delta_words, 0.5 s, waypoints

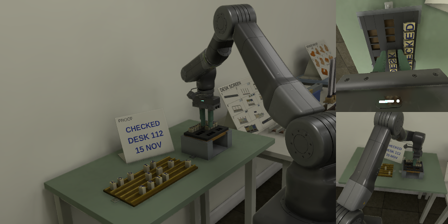R 133 493 1375, 0 100 0, -74 0 68, 27. Base. Camera 609, -2 30 95, 100 6 0

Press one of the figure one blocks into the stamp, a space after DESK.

R left 39 up 34 near 60
